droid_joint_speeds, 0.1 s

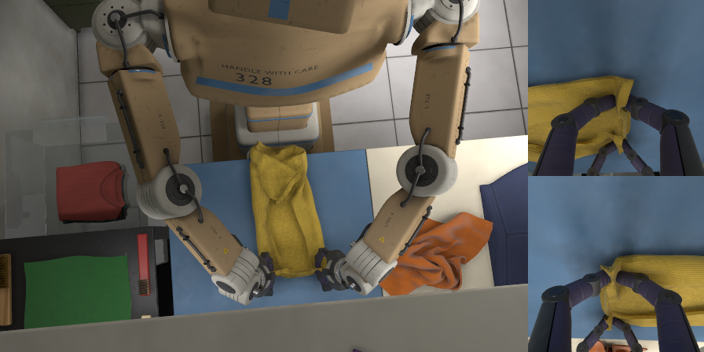R joints 86 -5 -129 42 -41 33 -26, 499 -58 834, 0 30 -96, -100 -1 0, 2, tips 0 -12 142, 0 7 141. L joints 85 -5 -124 40 -47 30 -31, 500 63 834, 0 -29 -96, 100 1 0, 1, tips 0 11 142, 0 -6 141. Torso joints 532. Base. Camera 395 -70 1972, -12 1 -99, 8 100 0

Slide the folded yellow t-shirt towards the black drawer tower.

[0.00, 0.03, 0.04, 0.09, -0.01, -0.08, 0.01, 1.00, 0.000, 0.000, 0.000, 0.000, 0.000, 0.000, -0.02, 0.00, 0.02, 0.03, 0.01, -0.05, 0.01, 1.00, 0.000, -0.018, 0.001, 0.000, 0.010, -0.005, 0.000, 0.000, 0.000, 0.00]
